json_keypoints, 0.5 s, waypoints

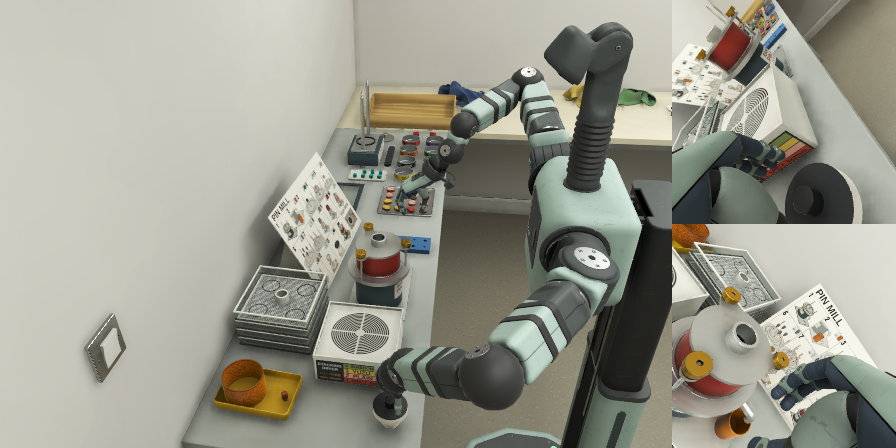R 404 -308 267, -1 0 -100, 100 5 -1, 35, tips 13 15 104, 20 63 106, 5 63 105, -8 34 56. L 399 208 107, 0 0 -100, -33 94 0, 81, tips 13 11 103, 17 -87 105, 3 -89 105, -10 -90 102. Base. Camera 304 1049 1118, 19 -81 -55, -98 -20 -5
{"right": {"points": [404.2, -308.5, 386.5, 375.9, -309.6, 266.7, 431.2, -306.6, 266.4], "thumb": [12.8, 15.3, 104.4], "index": [20.1, 63.2, 105.5], "middle": [5.1, 63.2, 105.1], "ring": [-8.4, 33.7, 55.5]}, "left": {"points": [399.0, 207.8, 227.0, 382.4, 255.1, 107.0, 415.4, 160.1, 107.1], "thumb": [12.9, 10.6, 103.2], "index": [17.5, -87.5, 104.8], "middle": [3.5, -89.5, 105.2], "ring": [-10.3, -90.0, 102.0]}, "base": [0.0, 0.0, 0.000]}

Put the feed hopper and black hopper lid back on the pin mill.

{"right": {"points": [393.1, -371.9, 385.4, 370.3, -388.0, 265.5, 414.5, -355.1, 265.3], "thumb": [12.5, 15.0, 104.5], "index": [20.0, 62.9, 105.7], "middle": [5.0, 63.2, 105.6], "ring": [-8.4, 33.7, 55.6]}, "left": {"points": [399.9, 208.9, 226.7, 383.2, 256.1, 106.6, 416.3, 161.1, 106.8], "thumb": [12.8, 10.7, 103.5], "index": [17.6, -89.5, 104.7], "middle": [3.5, -89.7, 105.2], "ring": [-10.4, -90.5, 101.6]}, "base": [0.0, -0.1, 0.000]}
